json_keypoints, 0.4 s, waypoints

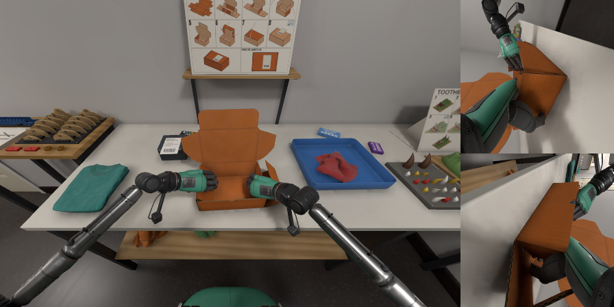R 483 -115 25, 77 -13 -63, 9 99 -9, 16, tips 15 31 124, 21 62 126, 4 62 125, -12 63 122, -28 65 109. L 481 108 27, 61 -10 -79, 6 100 -7, 50, tips 15 -29 123, 22 -96 126, 4 -92 125, -12 -87 122, -27 -88 109. Base. Head 0 38. Camera 122 0 536, 73 0 -69, 0 -100 0
{"right": {"points": [390.5, -100.0, 99.9, 481.2, -132.9, 26.3, 484.3, -97.2, 23.0], "thumb": [15.2, 31.0, 124.3], "index": [21.4, 61.9, 125.7], "middle": [3.9, 62.1, 124.8], "ring": [-12.2, 63.0, 121.8], "little": [-27.9, 65.1, 109.1]}, "left": {"points": [407.5, 119.3, 121.8, 482.8, 142.5, 24.9, 478.3, 73.2, 29.8], "thumb": [15.4, -29.2, 122.5], "index": [22.1, -95.9, 126.0], "middle": [3.6, -91.7, 125.3], "ring": [-12.5, -87.2, 121.6], "little": [-27.2, -88.0, 109.4]}, "base": [0.0, 0.0, 0.000], "head": [0.000, 0.667]}

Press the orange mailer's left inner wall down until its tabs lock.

{"right": {"points": [400.5, -101.0, 88.4, 492.7, -133.7, 16.7, 495.7, -98.7, 13.3], "thumb": [15.1, 31.3, 124.2], "index": [21.3, 61.2, 125.1], "middle": [3.9, 61.5, 124.7], "ring": [-12.2, 62.4, 121.8], "little": [-27.8, 65.4, 109.1]}, "left": {"points": [407.4, 121.4, 111.4, 484.6, 142.2, 16.0, 479.7, 76.5, 20.6], "thumb": [16.2, -31.8, 121.8], "index": [22.1, -95.9, 127.0], "middle": [3.9, -91.2, 124.3], "ring": [-12.5, -87.0, 121.6], "little": [-27.2, -87.8, 109.4]}, "head": [0.001, 0.665]}
